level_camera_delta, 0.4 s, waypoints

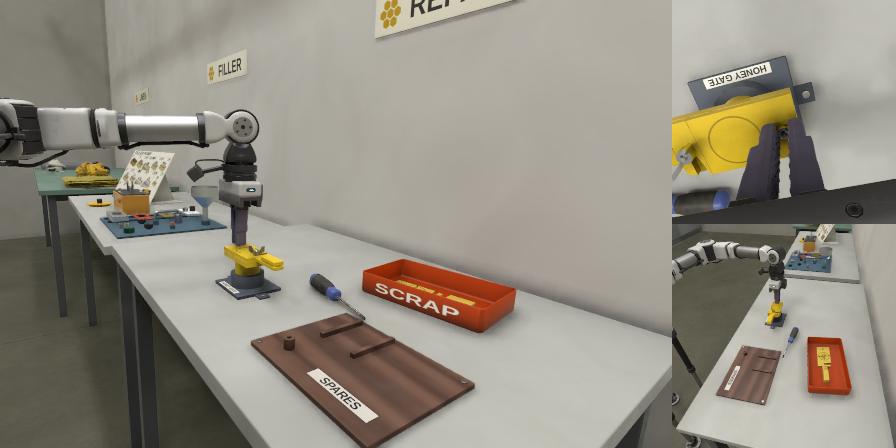R -194 191 786, -2 100 0, -59 -1 81, 9. Base. Camera 285, 1 19 98, 100 -4 0

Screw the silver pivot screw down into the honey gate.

R500498500500498500514 B500500500
